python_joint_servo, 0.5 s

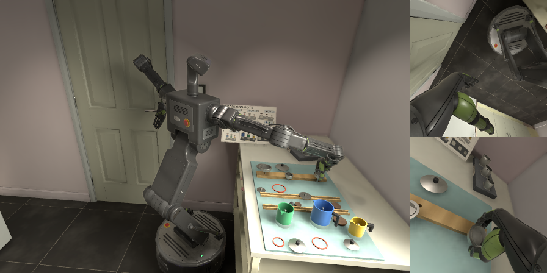R joints 37 90 -60 56 142 -60 -83, 358 -650 59, 1 0 -100, 87 50 1, 45, tips 15 17 124, 24 77 125, 6 77 125, -10 40 62, -21 40 56. L joints 16 133 -61 138 116 -70 31, 25 379 162, -88 -37 -30, -21 -25 94, 96, tips 15 12 123, 21 -106 124, 4 -106 125, -13 -107 122, -28 -104 102. Torso joints 457. Base. Camera -862 -973 785, 65 64 -42, 71 -71 2
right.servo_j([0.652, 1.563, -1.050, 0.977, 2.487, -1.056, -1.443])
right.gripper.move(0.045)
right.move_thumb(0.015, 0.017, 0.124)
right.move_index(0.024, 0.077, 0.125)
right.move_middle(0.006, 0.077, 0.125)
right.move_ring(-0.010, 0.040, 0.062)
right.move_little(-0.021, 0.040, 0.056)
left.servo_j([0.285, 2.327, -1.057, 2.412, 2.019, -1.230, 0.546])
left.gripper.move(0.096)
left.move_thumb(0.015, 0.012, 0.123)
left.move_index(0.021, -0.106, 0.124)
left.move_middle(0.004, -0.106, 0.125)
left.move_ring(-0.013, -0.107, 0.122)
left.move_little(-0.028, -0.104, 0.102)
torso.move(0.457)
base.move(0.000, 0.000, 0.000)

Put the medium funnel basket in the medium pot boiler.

right.servo_j([0.670, 1.587, -1.027, 1.001, 2.456, -1.078, -1.404])
right.gripper.move(0.044)
right.move_index(0.024, 0.075, 0.125)
right.move_middle(0.006, 0.075, 0.125)
right.move_ring(-0.010, 0.041, 0.063)
